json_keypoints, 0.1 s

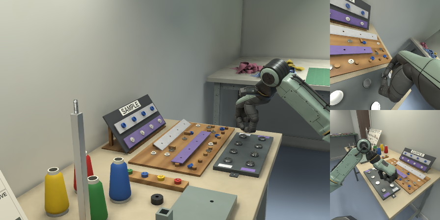R 550 -126 848, 1 0 -100, 61 -79 0, 5, tips 22 37 129, 25 69 131, 8 53 80, -13 50 71. Camera 345 1061 1272, 38 -88 -28, -92 -39 -1
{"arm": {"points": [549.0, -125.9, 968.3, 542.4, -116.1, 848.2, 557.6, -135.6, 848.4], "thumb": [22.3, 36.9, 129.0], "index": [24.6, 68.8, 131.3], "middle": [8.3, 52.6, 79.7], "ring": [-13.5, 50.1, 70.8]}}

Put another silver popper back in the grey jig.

{"arm": {"points": [513.4, -144.3, 964.8, 508.0, -136.4, 844.7, 520.9, -152.0, 844.8], "thumb": [22.8, 40.2, 127.5], "index": [25.3, 65.0, 129.1], "middle": [8.2, 52.6, 79.6]}}
